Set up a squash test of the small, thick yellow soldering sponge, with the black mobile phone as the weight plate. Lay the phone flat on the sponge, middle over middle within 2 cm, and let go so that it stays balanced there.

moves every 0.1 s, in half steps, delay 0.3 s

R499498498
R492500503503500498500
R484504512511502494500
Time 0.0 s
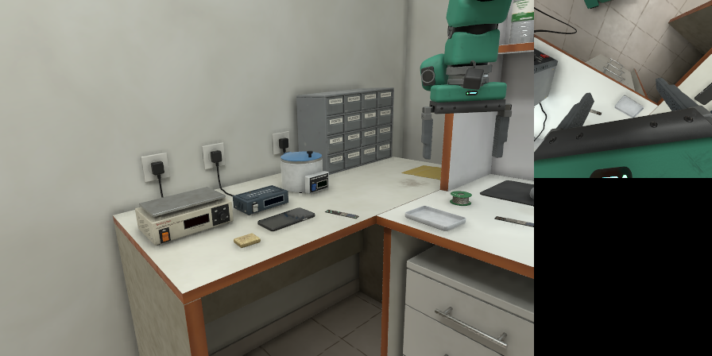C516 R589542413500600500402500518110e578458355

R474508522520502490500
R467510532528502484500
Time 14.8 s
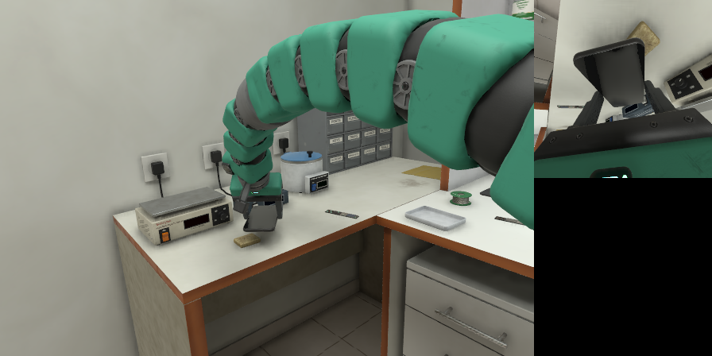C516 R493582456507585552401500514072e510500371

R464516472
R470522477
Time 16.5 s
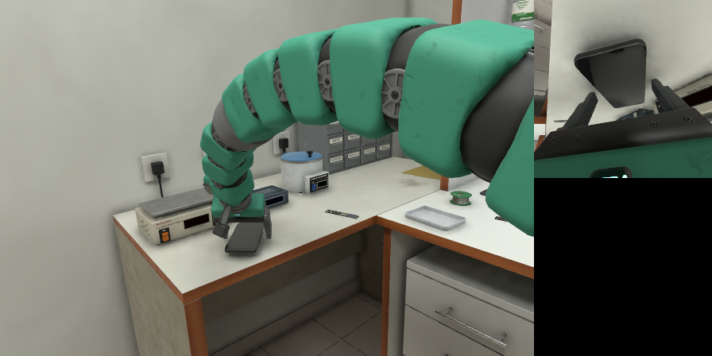C516 R483591448507585552401500514095e503504366

R497434472
R497436470
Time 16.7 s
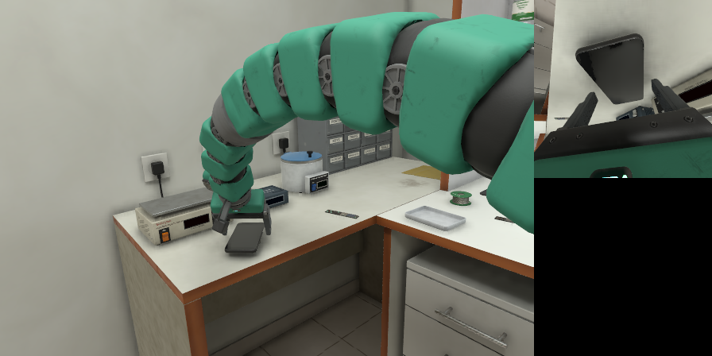C516 R483587448507585553401500514095e503500365

R495450474
R496466481
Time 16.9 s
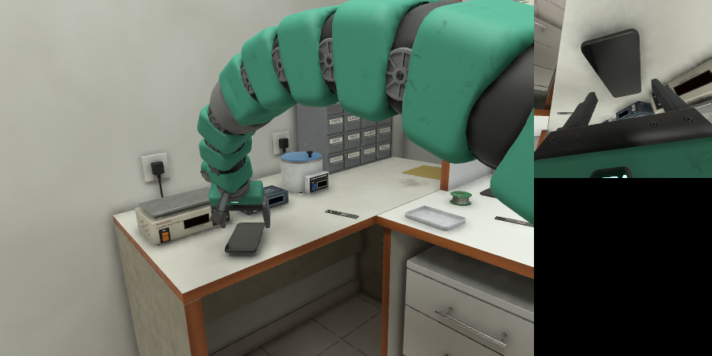C516 R483580445507585553401500514095e502494362

R497482490
hold
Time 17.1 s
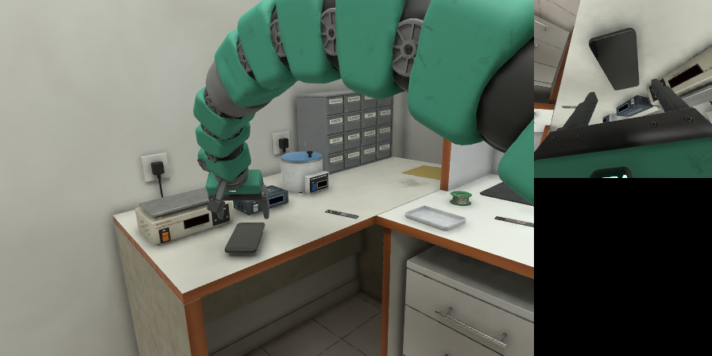C516 R482574442507585553401499514095e502489358

hold
R502496499
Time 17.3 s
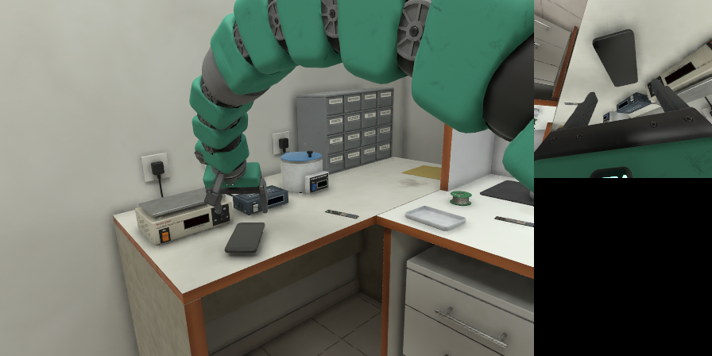C516 R482571440507585553401499514095e502487357

hold
hold
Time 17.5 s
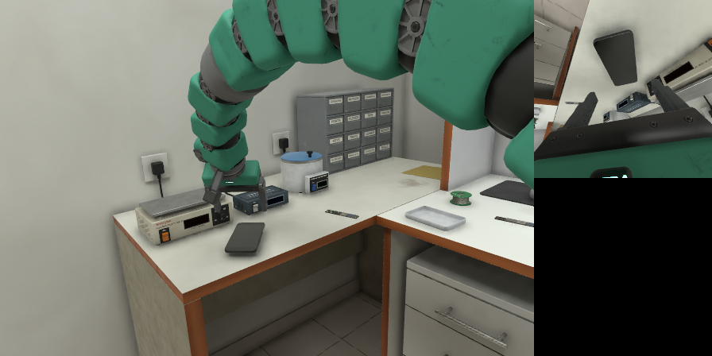C516 R482571440507585553401500514095e502487357

hold
hold
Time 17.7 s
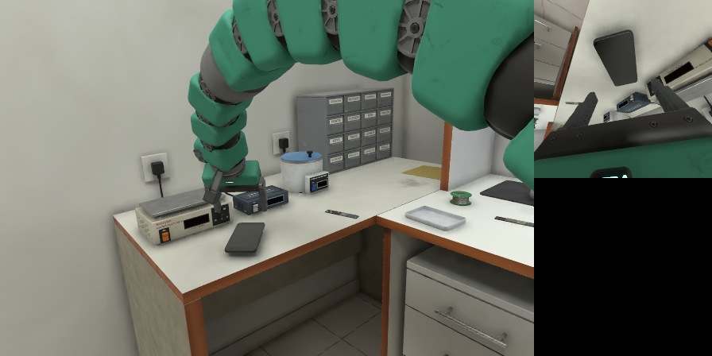C516 R482571440507585552401500514095e502487357

hold
hold
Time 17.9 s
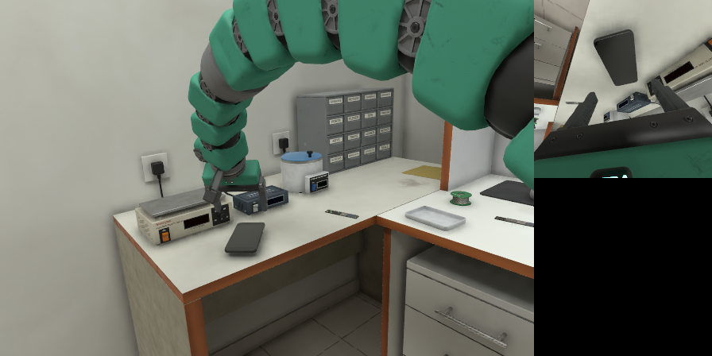C516 R482571440507585552401500514095e502487357

hold
hold
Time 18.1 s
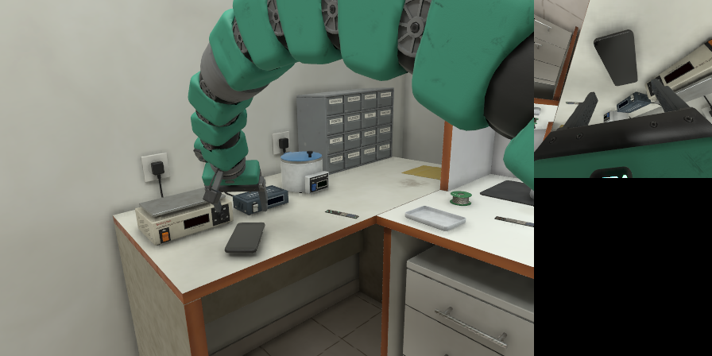C516 R482571440507585552401500514095e502487357

hold
hold
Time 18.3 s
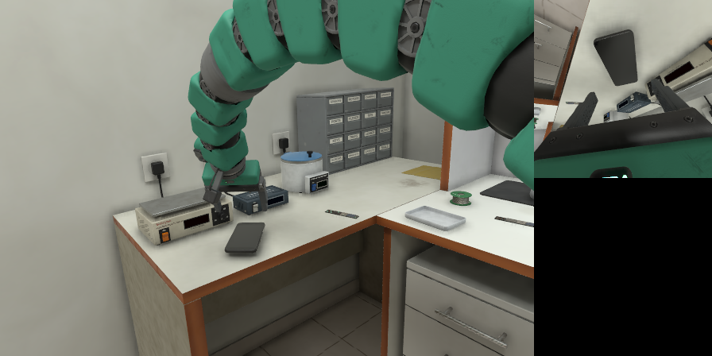C516 R482571440507585552401500514095e502487357

hold
hold
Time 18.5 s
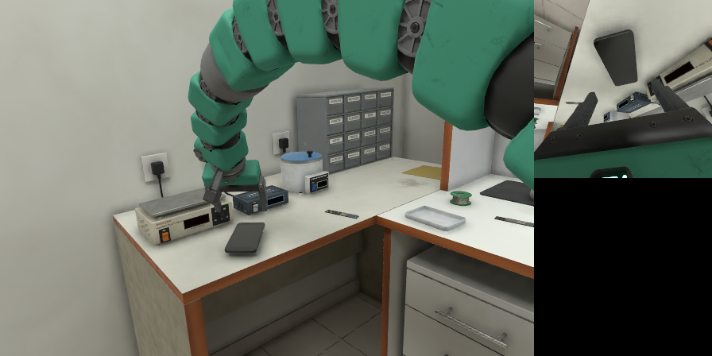C516 R482571440507585552401500514095e502487357

done
